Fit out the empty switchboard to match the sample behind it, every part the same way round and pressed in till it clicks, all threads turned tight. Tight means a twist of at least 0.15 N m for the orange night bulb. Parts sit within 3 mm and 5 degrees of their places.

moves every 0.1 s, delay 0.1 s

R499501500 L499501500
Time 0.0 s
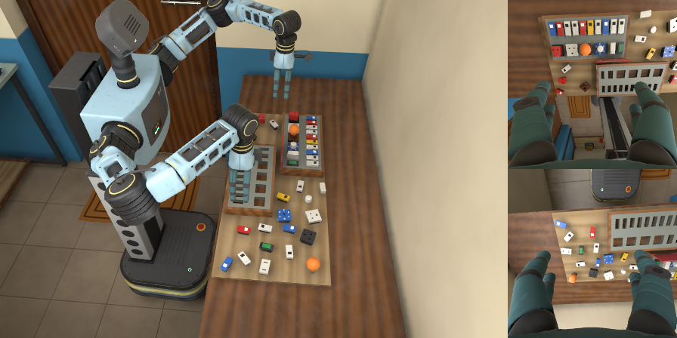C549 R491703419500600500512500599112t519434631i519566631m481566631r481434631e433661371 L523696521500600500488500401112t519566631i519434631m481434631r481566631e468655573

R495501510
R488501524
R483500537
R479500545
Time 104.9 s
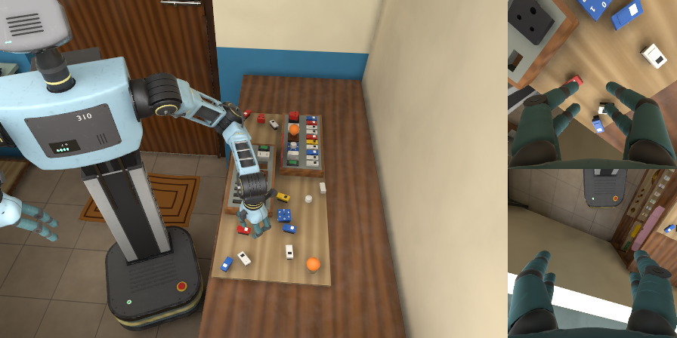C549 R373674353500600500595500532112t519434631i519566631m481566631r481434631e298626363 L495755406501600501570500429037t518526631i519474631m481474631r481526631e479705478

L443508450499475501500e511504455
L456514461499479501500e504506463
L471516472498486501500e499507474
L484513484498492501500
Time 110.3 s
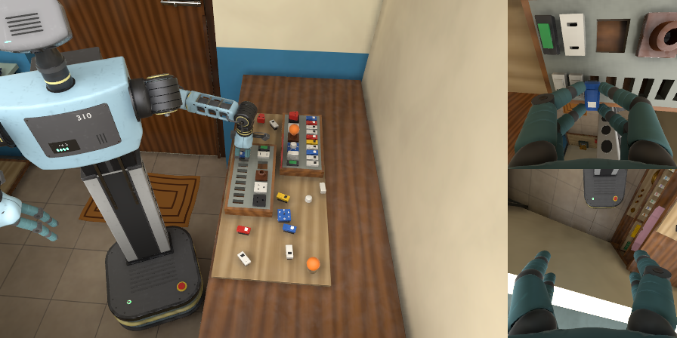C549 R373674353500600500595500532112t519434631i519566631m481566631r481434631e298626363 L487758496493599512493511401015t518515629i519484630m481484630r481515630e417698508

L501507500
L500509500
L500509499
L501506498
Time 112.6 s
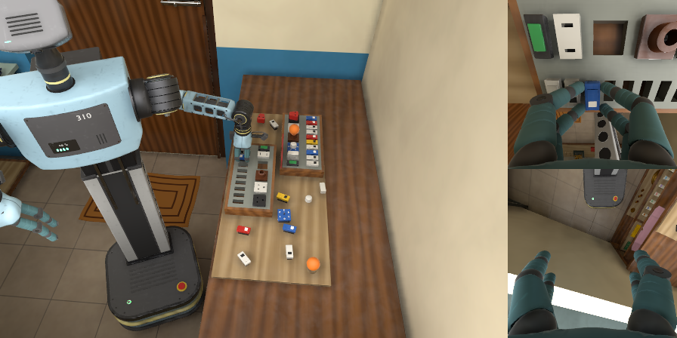C549 R373674353500600500595500532112t519434631i519566631m481566631r481434631e298626363 L487762496498600501492501400021t518519630i519482630m481482630r481519631e414697507

Lt500505501i500490502m500491501r500505501
L500500501i500490502m500496501r500502501
L500494502499500499500i500489501m500497500
L501489503499500498500t500494500i500500502m500505500r500494500
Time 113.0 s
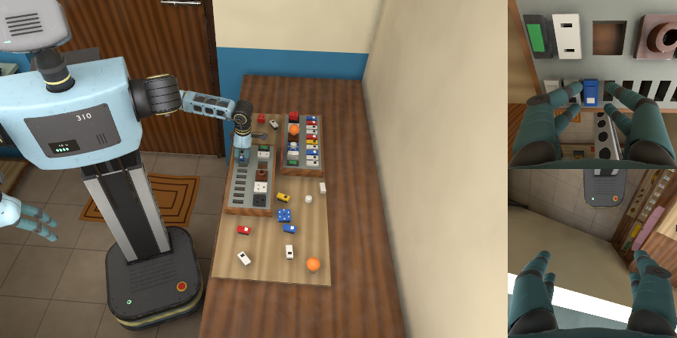C549 R373674353500600500595500532112t519434631i519566631m481566631r481434631e298626363 L488761495498600501492501400031t518525631i519478630m481473631r481526631e414697507

L501490502t500488500i500509501m500512500r500487500
Lt500488500i500511500r500487500
L500499500t500495500i500512500m500512500r500494500
Lt500495500i500506500m500505500r500495500
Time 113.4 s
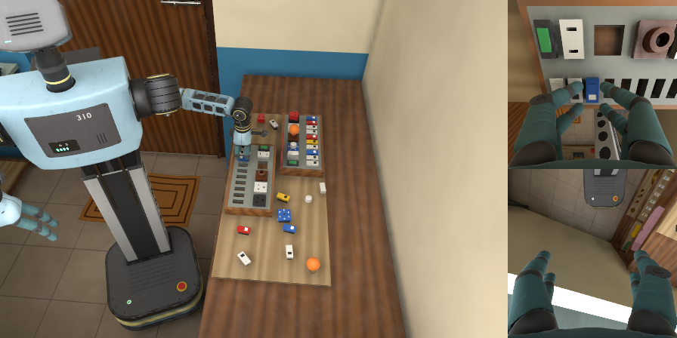C549 R373674353500600500595500532112t519434631i519566631m481566631r481434631e298626363 L488758496500600500492500400015t518514631i519483631m481483631r481515632e413696507

L499503501t500499500i500503500m500503500r500498500
Lt500492497i500510496m500510496r500487495
L500503500t500499499i500502499m500502499r500498499
L500504500t500493497i500511495m500511495r500489495
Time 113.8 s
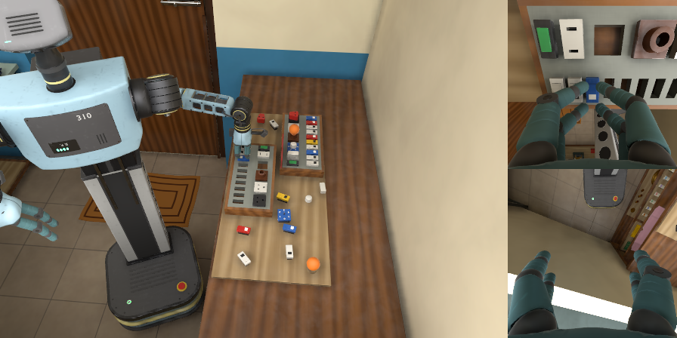C549 R373674353500600500595500532112t519434631i519566631m481566631r481434631e298626363 L488759496500600500492500400003t518510630i519491630m481490630r481508630e413696507

L500511500t500490496i500517492m500516492r500485492
L500517500t500488495i500518491m500517491r500483491e500507495
L500519500t500504503i500494503m500495503r500506503
L500516500t500505503i500493503r500507503
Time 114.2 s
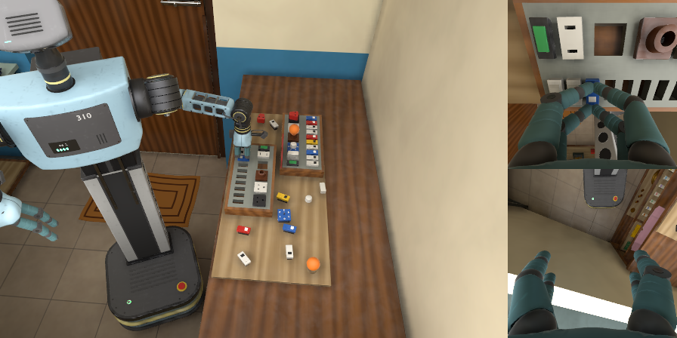C549 R373674353500600500595500532112t519434631i519566631m481566631r481434631e298626363 L488761496500600500492500400000t518507629i519496628m481494628r481505628e413697507

Li500493503m500494503
Lt500507502i500494502
Lt501508503i500493503m500493503r500508503
Lt501509503i500492503m500492503r500509503
L500515500t501509504i500491504m500491504r500510504
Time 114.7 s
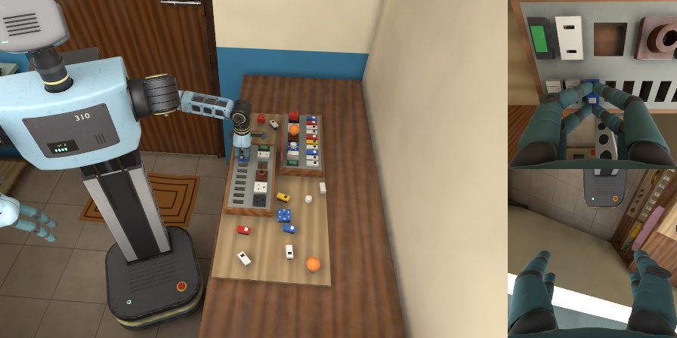C549 R372674353500600500595500532112t519434631i519566631m481566631r481434631e298626363 L488762496501600501492501400000t518507629i519494629m481493628r481506628e413697506

Lt501510504i500490504m500490504r500511504
L500513500i500491504m500491504r500510504
L500503500t501509503i500492503r500509503
L502491498499500501500t500511503i500489503m500489503r500511503
L511485489499504501500t500519502i500481502m500483501r500519502e511503501
L521480477500508501500i500485501m500487500r500515501e524513497
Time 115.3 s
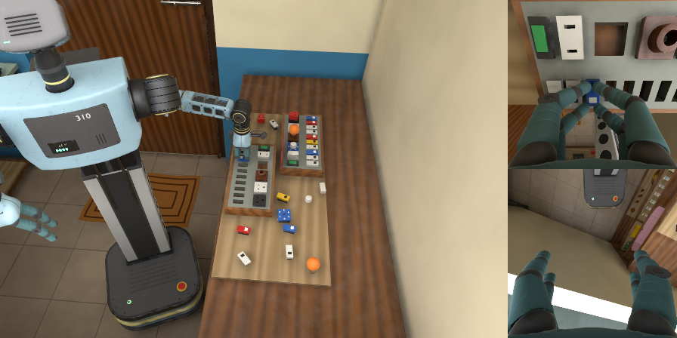C549 R373674353500600500595500532112t519434631i519566631m481566631r481434631e298626363 L488761496501600500492500400007t519511630i519488631m481487631r481512630e413697506

L532483458500513500500i500490500r500510500e541521494
L540490441500516500500t500503500m500496500r500504500e557520496
L541495428500517500500
L537498420500517500500
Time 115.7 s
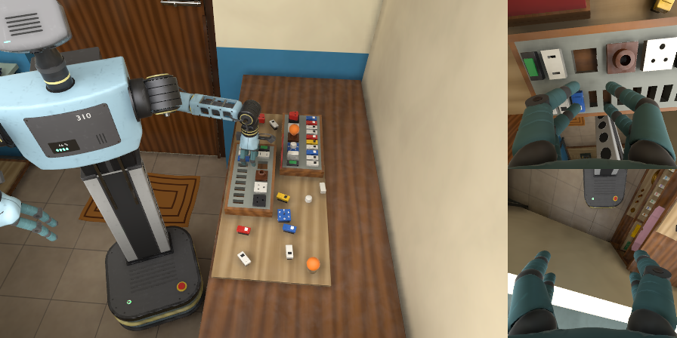C549 R373674353500600500595500532112t519434631i519566631m481566631r481434631e298626363 L496756485500600500481500402035t519526631i519474631m481474631r481526631e423702506

L528499415500517500500
L520500412500517500500e569504485
L511500410499516499500e569498483
L502500410499516499500e568493479
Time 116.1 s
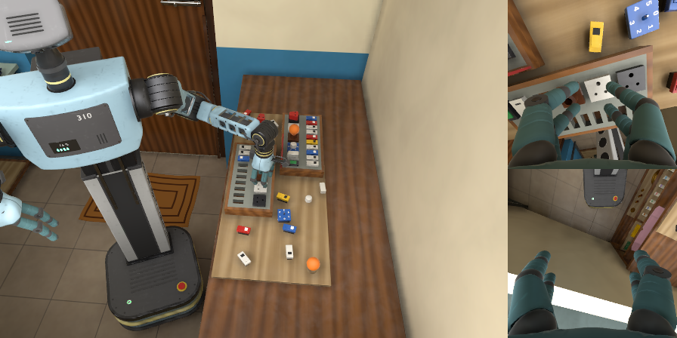C549 R373674353500600500595500532112t519434631i519566631m481566631r481434631e298626363 L507755460499600501463500407036t519526631i519474631m481474631r481526631e445707502

L492501410499516500500e564493472
L483500411499517500500e561492465
L473501415499518500500
L465501418499519500500
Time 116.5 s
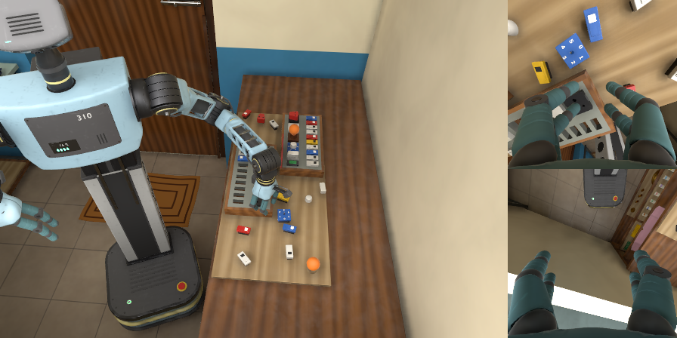C549 R373674353500600500595500532112t519434631i519566631m481566631r481434631e298626363 L506755427500600501445501417036t519526631i519474631m481474631r481526631e471704491

L458503421498521501500
L456505425498522501500e529503445
L465511438498520501500e520502451
L477516454498515501500
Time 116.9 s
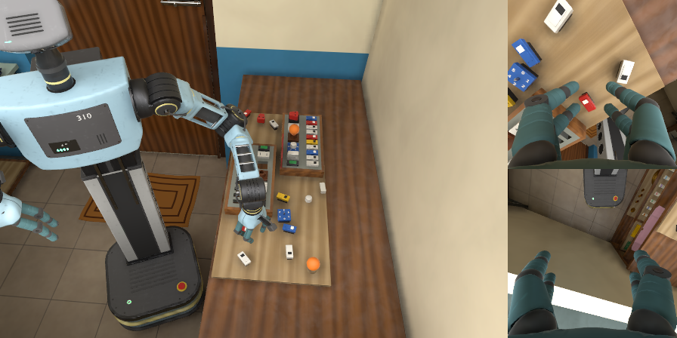C549 R373674353500600500595500532112t519434631i519566631m481566631r481434631e298626363 L496756405501600502430502429036t519526631i519474631m481474631r481526631e479705479

L488514472498509501500
hold
hold
hold
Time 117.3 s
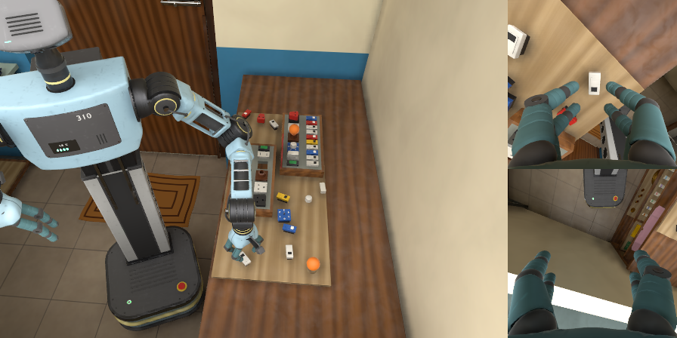C549 R373674353500600500595500532112t519434631i519566631m481566631r481434631e298626363 L491760393500600501421501439036t519526631i519474631m481474631r481526631e482706468

hold
hold
L499518500
L499532499500501500500
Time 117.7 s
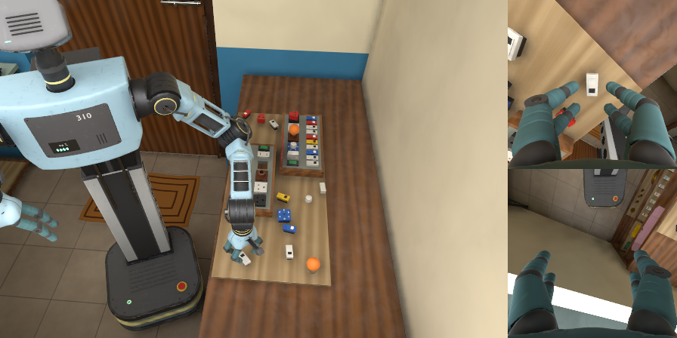C549 R373674353500600500595500532112t519434631i519566631m481566631r481434631e298626363 L491760393500600500421500439036t519526631i519474631m481474631r481526631e482706469

L499535499
L499526500
L500515500
L499508501t500494500i500506500m500506500r500494500
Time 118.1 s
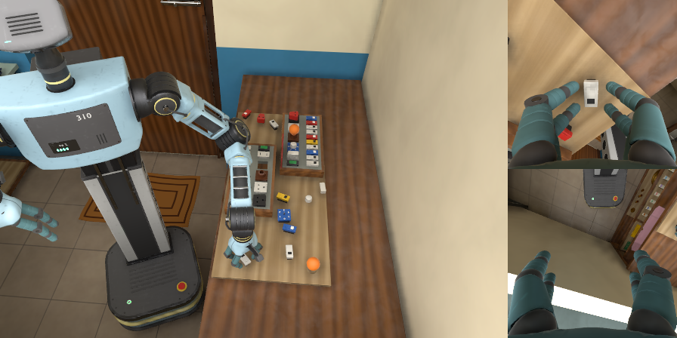C549 R373674353500600500595500532112t519434631i519566631m481566631r481434631e298626363 L491769392500600501420500439036t519526631i519474631m481474631r481526631e481708467

Lt500488500i500512500m500512500r500488500
L499501501t500495500i500504500m500504500r500496500
Lt500491497i500515495m500515495r500486495
Lt500480491i500531484m500531484r500470485
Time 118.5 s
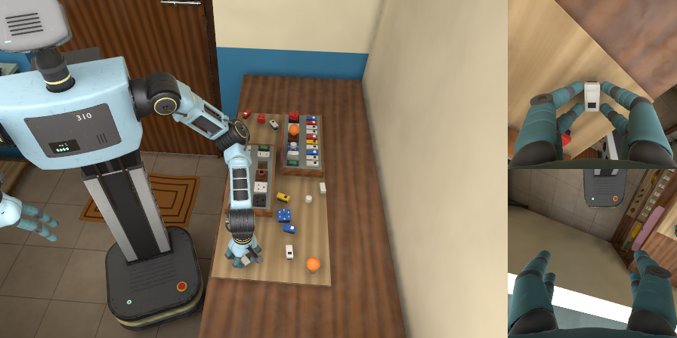C549 R373674353500600500595500532112t519434631i519566631m481566631r481434631e298626363 L491771392500600500420500440021t519518631i519481631m481481631r481518631e480708467

Lt500470482i500544469m500544469r500457470
Lt500469482i500544468m500543468r500456468
Lt500470483i500543468m500543468
Lr500458469
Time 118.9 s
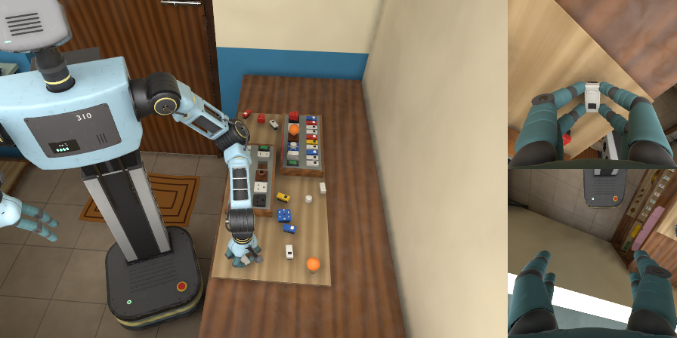C549 R373674353500600500595500532112t519434631i519566631m481566631r481434631e298626363 L491771392500600500420500440015t519515629i519484630m481484630r481515630e480708467

L500498501
L500485503
L501469507500498500500e505494508
L504454519501494500500e508488518
L509447533502489499500e507484529
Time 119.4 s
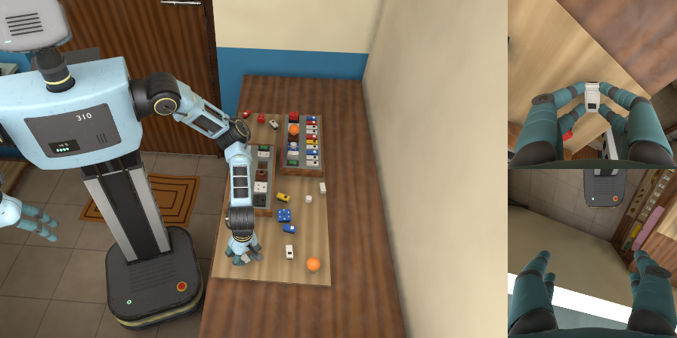C549 R373674353500600500595500532112t519434631i519566631m481566631r481434631e298626363 L491767393500600500421500439015t519515629i519484630m481484630r481515630e481707468

L520455548503484499500e503482539
L530468560504480499500e496483545
L534482569504478500500e485487549
L532491576504478500500e475490551
